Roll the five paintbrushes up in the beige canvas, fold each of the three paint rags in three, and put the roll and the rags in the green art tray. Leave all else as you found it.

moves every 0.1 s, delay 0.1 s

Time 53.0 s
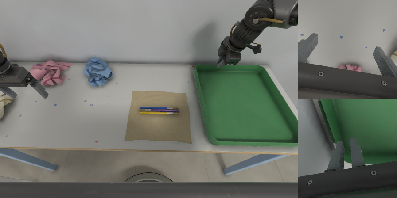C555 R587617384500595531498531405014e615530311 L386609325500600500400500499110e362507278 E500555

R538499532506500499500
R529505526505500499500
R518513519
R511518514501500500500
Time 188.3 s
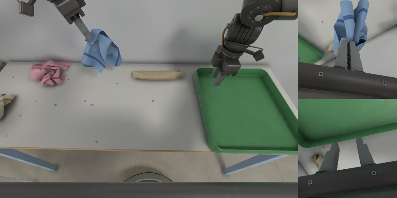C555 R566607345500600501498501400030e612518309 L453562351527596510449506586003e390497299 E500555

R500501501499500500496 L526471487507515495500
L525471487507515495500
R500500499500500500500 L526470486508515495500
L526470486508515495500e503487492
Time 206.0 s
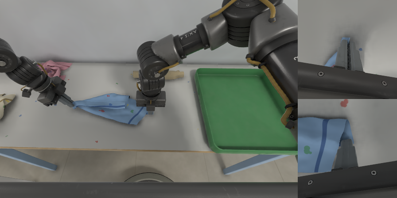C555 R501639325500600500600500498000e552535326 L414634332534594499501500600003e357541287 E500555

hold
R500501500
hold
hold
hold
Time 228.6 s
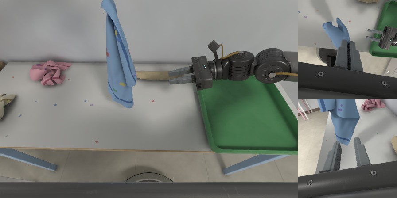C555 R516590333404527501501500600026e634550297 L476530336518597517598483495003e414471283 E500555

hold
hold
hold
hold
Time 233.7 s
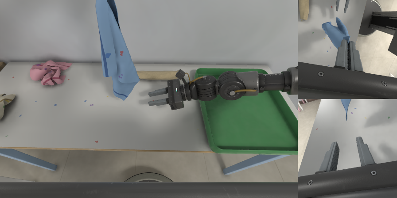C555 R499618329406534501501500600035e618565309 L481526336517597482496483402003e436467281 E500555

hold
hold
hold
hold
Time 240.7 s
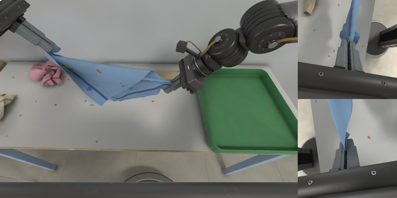C555 R515593324440580501502500600002e614517307 L433560327560580499498500400003e358507270 E500555

R506472498500499489500 L492532495500500492500
R505472498499500489500e482461490 L492533495500500492500
R506471498499500489500 L492533495500500493500
R506472497500500489500 L493531494500500493500
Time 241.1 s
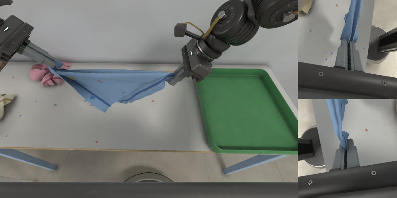C555 R517582323453588501502500600002e608502303 L430572325568573499499500400003e351519267 E500555

R504481498500500493500 L496519496
L498508498
hold
hold
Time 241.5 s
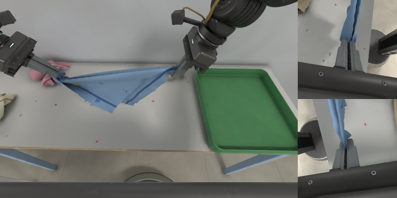C555 R518578322458591501502500600002e605497302 L429577324571570499499500400003e349524266 E500555

hold
L499500500
hold
hold
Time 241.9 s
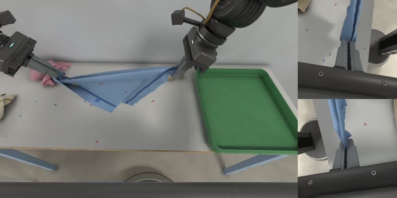C555 R518578323458591501502500600002e605497302 L429577324571571499499500400003e349524266 E500555

hold
hold
hold
hold
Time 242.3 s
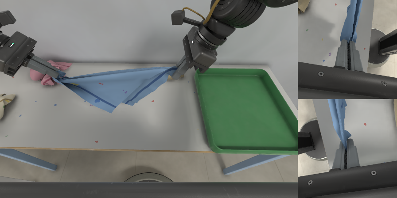C555 R518578322458591501502500600002e605497302 L429577324571571499499500400003e349524266 E500555

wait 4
R500501499 L500501499
R500506494 L500506493500500502500
R500512487 L500512487500500503500
R500516483 L500516483500500504500
R500517482 L501517483500500504500
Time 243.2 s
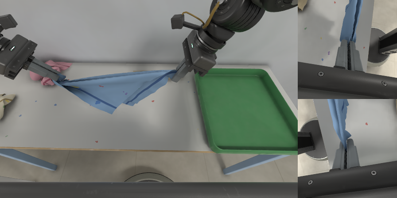C555 R518580320458591501502500600002e605498302 L429580322569572499499500400003e348525265 E500555

R500517483 L501517483500500505500
R500517485 L500517485500500505500
R500520494 L500520494
R500523505 L500523504e501511509
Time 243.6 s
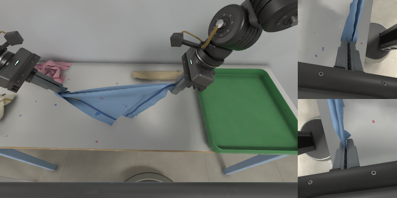C555 R518587314458591501502500600002e605501304 L430586315565576499499500400003e347527263 E500555

R501526512 L500526512e503512514
R501526515 L500526515
R501523516e496515510 L500523517
R501520519 L500520518
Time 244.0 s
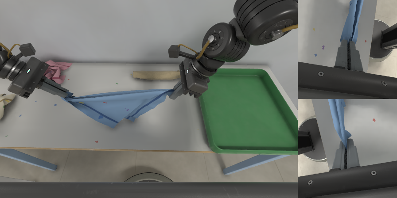C555 R518597317458591500502501600002e604510310 L430597319564576499499499400003e349531269 E500555

R501518520 L500519520
R501519521 L500519522
R501519522 L501519522500500500500
R501519522 L501519522
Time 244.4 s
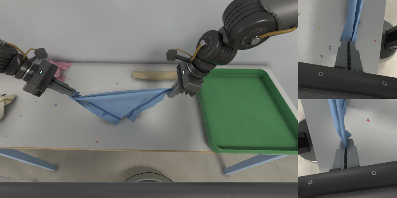C555 R518605325458591500502500600002e602516314 L430605327564576499499499400003e352533277 E500555

R501518521 L500519521
R501519521 L500518521
R501519521 L500518521
R501519521 L500519521
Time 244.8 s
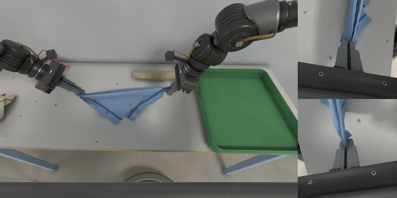C555 R518613334458591500502500600002e600522317 L430612335565576498499499400003e356535284 E500555

R501519521 L500519521
R501518521 L500519521
R501517522 L500517522501500501500
R500516521e490509506 L501516522500500502500
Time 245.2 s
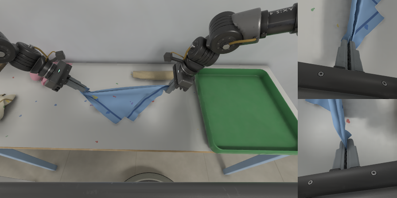C555 R518619341458591500502500600002e598527319 L430619343565576498498499400003e360538290 E500555

R500515522 L501515522500500503500
R501515522 L500515521500500503500
R501515521 L500516521501500503500
R501514521 L500515522501500503500
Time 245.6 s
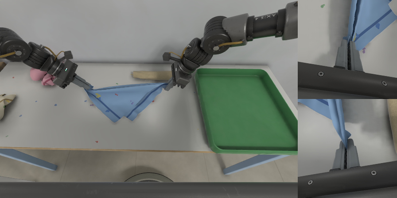C555 R518626350458591500502501600002e594531321 L430625351563578498498499400003e366541298 E500555

R501514521 L500515521501500503500
R501515522 L500515521500500503500
R501516522 L500516521500499503500
R501515521 L501514521500500503500
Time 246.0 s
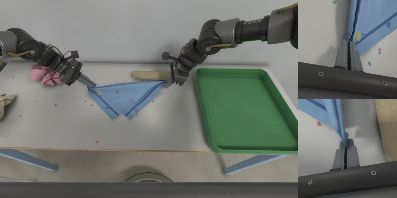C555 R518632359458591500502500600002e589537324 L430632361559580498498499400003e375545306 E500555

R501509513 L500509514
R500503505
hold
hold
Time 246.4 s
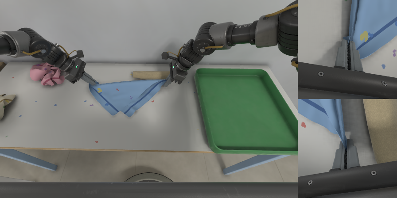C555 R518636364458591500502500600002e587540324 L430635365558582498498499400003e379546309 E500555

hold
hold
L500500500500500500510
L500500500500500500509
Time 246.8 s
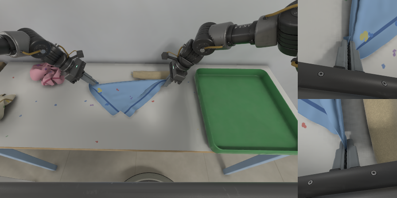C555 R518636364458591501502500600002e587540324 L430635365558582498498499400003e379546309 E500555

hold
hold
L500500500501500501512
hold
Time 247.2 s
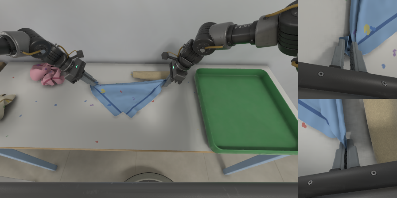C555 R518635364458591501502500600002e587540324 L430635365558582498498499400012e379546309 E500555

L500499499500500500500
hold
hold
hold
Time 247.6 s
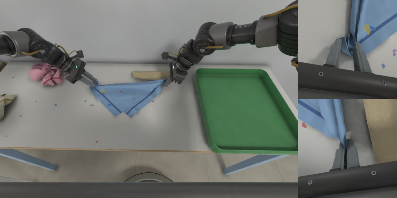C555 R518635364458591501502500600002e587540324 L430635365558582499498500400024e378546309 E500555

L500498500
L497490500
L493481500
L491475500
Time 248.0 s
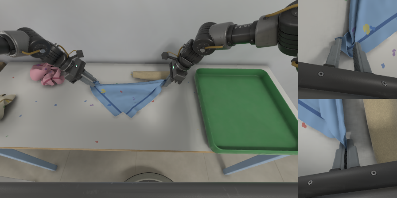C555 R518636364458591501502500600002e587540324 L430633365558582499498500400024e378544308 E500555

L491476500
L494484500
L497493500
hold
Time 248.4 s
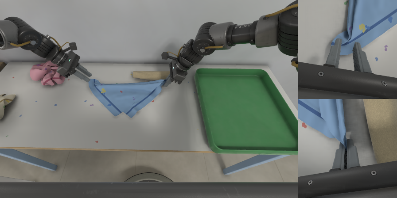C555 R518635364458591501502500600002e587540324 L427625365558582499498500400024e376539306 E500555

hold
hold
hold
hold
L502500498500499501500
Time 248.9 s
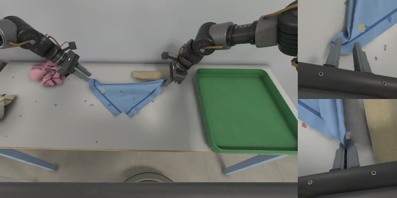C555 R518635364458591501502500600002e587540324 L427625365558582499498499400024e376539306 E500555

L514499489498494504500e496492496
L527498479496488508500
L537497471494485511500
L538497469494485512500
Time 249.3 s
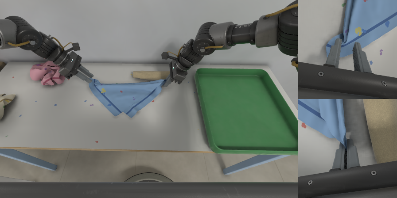C555 R518635364458591501502500600002e587540324 L433625360552586501509496400024e375536305 E500555

L537497470494485511500
L537498470494485511500
L536498470494484511500
L537497470494484512500
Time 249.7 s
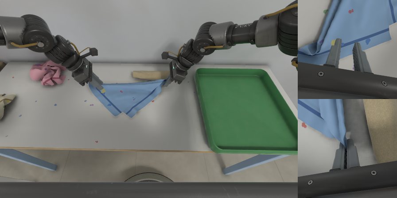C555 R518635364458591501502500600002e587540324 L448624349538593503530491405024e381532309 E500555

L537497470494484512500
L538497470494485511500e546485521
L536498470494485511500
L535499470494485511500
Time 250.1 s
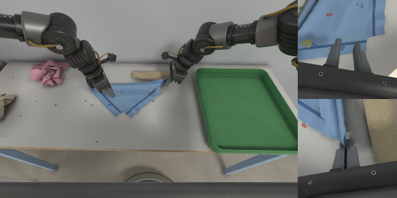C555 R518635364458591501502500600002e587539324 L462623337523597502551490414024e397527317 E500555

L529508475496486511500
L522518482498488511500
L517525486499489510500
L514524488499490509500
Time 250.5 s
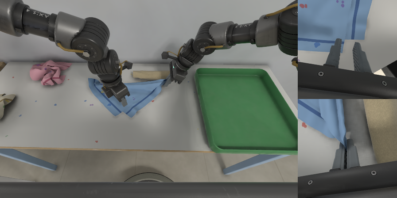C555 R518635364458591501502500600002e587539324 L473627328507600500566495425024e417528323 E500555

L509516491500494506500
L504507496500498503500
hold
hold
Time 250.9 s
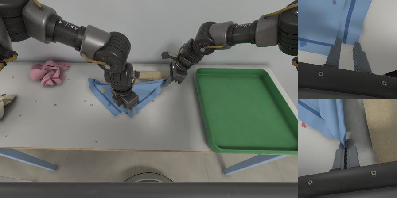C555 R518635364458591501502500600002e587539324 L476632325500600500572500430024e424531325 E500555

L500500500500500500500
L501502500
L502505500500499500500
L502509499
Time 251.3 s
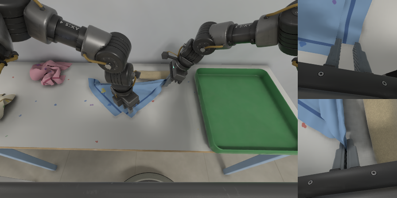C555 R518635364458591501502500600002e587539324 L476633325500600500572500430024e424531325 E500555

L502511499500499500500
L503511499500499500500
L503511499500498500500
L502508499
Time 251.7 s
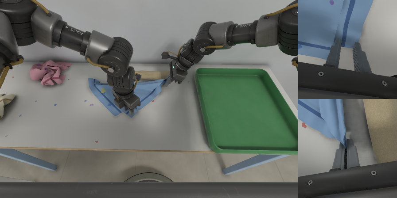C555 R518635364458591501502500600002e587539324 L477637325500600500573500432024e426535326 E500555

hold
L500501499
hold
hold
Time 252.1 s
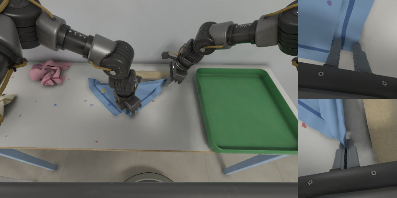C555 R518635364458591501502500600002e587539324 L478639325500600500574500432024e426536326 E500555

hold
L500501500
L500502500
L500503500
L500503500
L500503500
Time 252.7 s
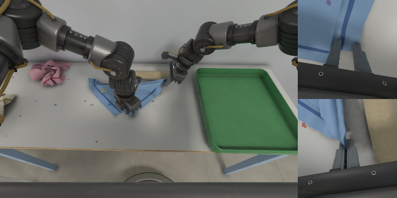C555 R518635364458591501502500600002e587539324 L478639325500600500574500432024e426537326 E500555

hold
hold
L500503500500500500495
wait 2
L500502501
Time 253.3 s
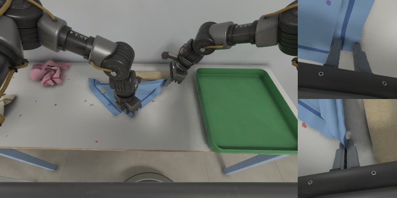C555 R518635364458591501502500600002e587539324 L478639325500600500574500432024e426537326 E500555

L499502501500500500497
hold
L499502500500500500495
L499503501
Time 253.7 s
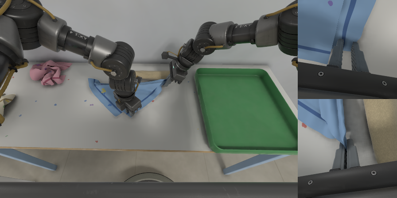C555 R518635364458591501502500600002e587539324 L478639325500600500574500432012e426537326 E500555

L499503501500500500497
hold
L499502501500500500497
hold
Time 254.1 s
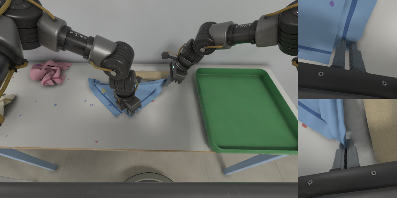C555 R518635364458591501502500600002e587539325 L478639325500600500573500432004e426537326 E500555

L498503501
hold
L498502501500500500497
hold
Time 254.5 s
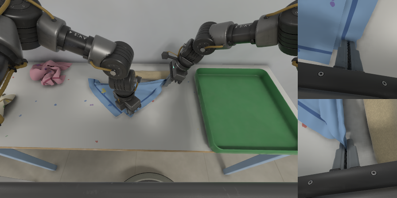C555 R518635364458591501502500600002e587539324 L477639326500600500573500432003e426537326 E500555

hold
L499503501
hold
hold
L499502501
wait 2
L499494500
L499486500500498500510
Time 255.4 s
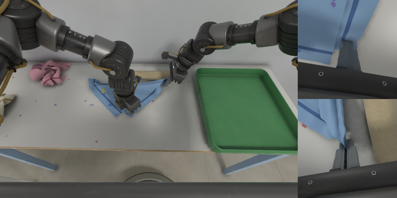C555 R518635364458591501502500600002e587539324 L477639326500600500573500432000e425537326 E500555

L500486501500492500507
L501493500500486500509
L502498501500482500500
L502499501500481500505
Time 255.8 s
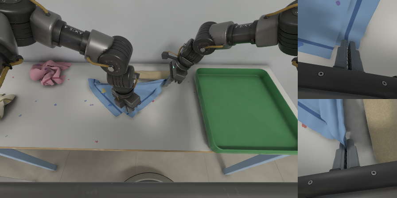C555 R518635364458591501502500600002e587539324 L477635326500600500581500442008e425535326 E500555

L502499501500480500500
L502499500500480500504
L502499500500481500500
L502500501500481500503
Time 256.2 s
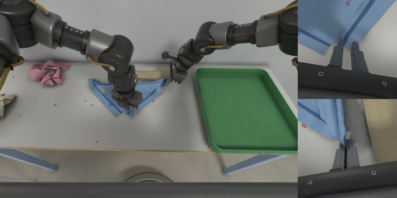C555 R518635364458591501502500600002e587539324 L478635326501600500594499465015e424536326 E500555

L502500501500481500500
L502499501500481501504
L502498501500481501500e505498500
L502499500500481500504
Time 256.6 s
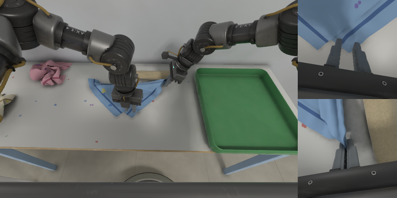C555 R518635364458591501502500600002e587539324 L479635326500600500599500487022e425537326 E500555

L502499500500480500500
L502499500500481500504
L502499501500481500500
L502500501500481500504
